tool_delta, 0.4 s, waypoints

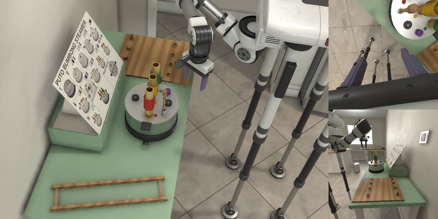R 169 1145 1078, 0 100 0, -73 0 69, 70. Base. Camera 1481, 4 77 63, 100 -5 0

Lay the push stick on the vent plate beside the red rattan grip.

R477473494501500501500 B500501500
